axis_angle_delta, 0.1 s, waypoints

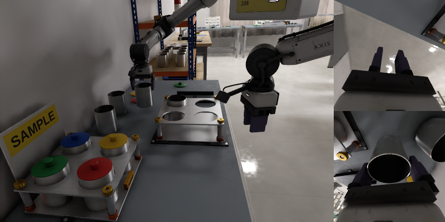R 443 -364 137, 0 -1 -100, 70 -72 0, 89. L 459 252 178, 0 0 -100, -56 -83 0, 32. Base. Camera 951 528 471, -53 -74 -42, -79 60 -5

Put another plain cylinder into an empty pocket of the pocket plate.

right position: 0.9 7.4 8.6; rotation: 0.55 -0.82 0.16 0.1; gripper: 7.6
left position: 0.0 0.0 0.0
base: 0.0 0.0 0.0
